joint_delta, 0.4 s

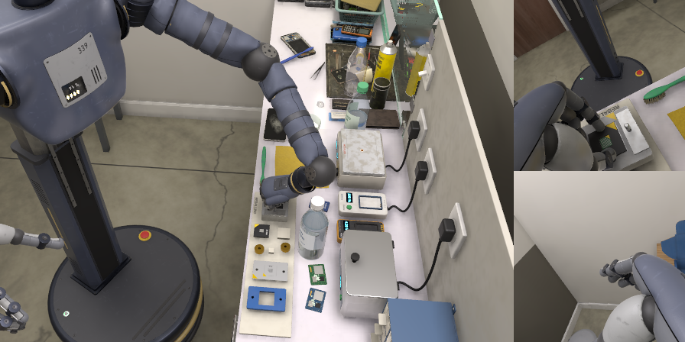R joints 59 105 -44 144 47 -63 140, 459 -372 500, 76 36 -54, 45 -89 3, 96, tips 15 -12 123, 21 106 124, 4 106 125, -13 107 122, -28 104 102. L joints 58 29 -84 57 96 -97 -119, 460 243 46, -10 22 -97, 87 48 2, 12, tips 15 -28 124, 15 -67 125, 6 -44 68, -10 -41 61, -22 -40 55. Torso joints 777. Base. Camera 896 -499 1097, -38 56 -74, 83 56 1

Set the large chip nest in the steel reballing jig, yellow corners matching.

L500500500500500501500508t500506500i500496500m500500506r500500504l500500503 B500500500
